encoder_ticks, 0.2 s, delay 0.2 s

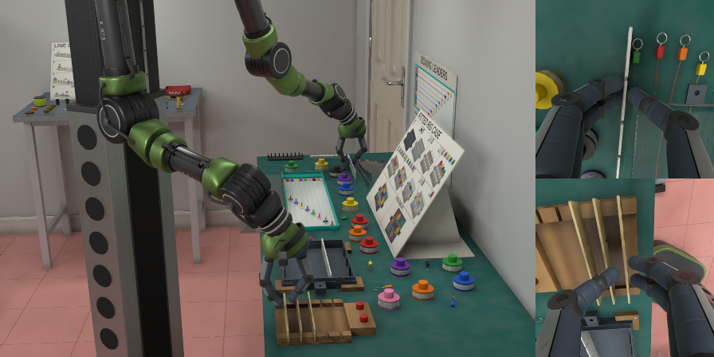R joints 12 -2 83 33 -54 124, 488 -257 65, 0 0 -100, -86 -50 0, 10, tips 0 -14 145, 12 12 146, -12 13 146. L joints 79 18 50 38 -39 103, 208 743 29, -10 17 -98, 87 49 0, 5, tips 0 12 145, 12 -11 147, -12 -11 147. Torso joints 814. Base. Camera 1071 -1347 721, -47 83 -32, 87 48 -3
2184,2020,2995,2420,1438,3463,10,0,-14,145,12,12,146,-12,13,146,2947,2256,2615,2479,1602,3215,5,0,12,145,12,-11,147,-12,-11,147,814,0,0,2048

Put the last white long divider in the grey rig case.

2184,2020,2995,2420,1438,3464,10,0,-15,145,12,13,147,-12,13,147,2946,2260,2600,2487,1610,3206,0,0,5,144,12,-5,145,-12,-4,145,814,0,0,2048
